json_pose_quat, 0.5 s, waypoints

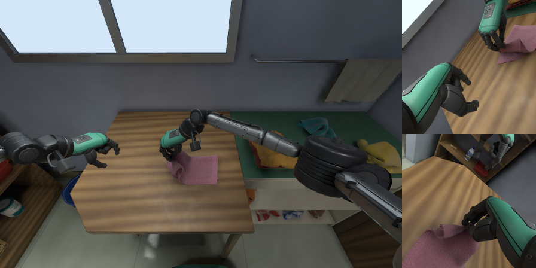R 491 113 868, 0 6 -100, -1 100 6, 0, tips 9 47 121, 24 51 124, 2 60 127, -13 49 121, -28 51 109. L 439 309 933, 12 -7 -99, -86 48 -14, 24, tips 15 -19 124, 15 -74 125, 6 -44 74, -10 -40 66, -22 -39 59. Base. Head 0 41. Camera 109 0 1375, 71 0 -70, 0 -100 0
{"right": {"position": [0.491, 0.113, 0.868], "rotation": [0.001, 0.005, -0.999, -0.032], "gripper": 0.000, "thumb": [0.009, 0.047, 0.121], "index": [0.024, 0.051, 0.124], "middle": [0.002, 0.060, 0.127], "ring": [-0.013, 0.049, 0.121], "little": [-0.028, 0.051, 0.109]}, "left": {"position": [0.439, 0.309, 0.933], "rotation": [0.035, -0.505, 0.861, -0.059], "gripper": 0.024, "thumb": [0.015, -0.019, 0.124], "index": [0.015, -0.074, 0.125], "middle": [0.006, -0.044, 0.074], "ring": [-0.010, -0.040, 0.066], "little": [-0.022, -0.039, 0.059]}, "base": [0.000, 0.000, 0.000], "head": [0.000, 0.723]}

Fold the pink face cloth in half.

{"right": {"position": [0.491, 0.145, 0.828], "rotation": [-0.002, 0.005, -1.000, 0.015], "thumb": [0.019, 0.073, 0.106], "index": [0.020, 0.036, 0.117], "middle": [0.004, 0.044, 0.120]}, "left": {"position": [0.439, 0.308, 0.933], "little": [-0.021, -0.039, 0.060]}}
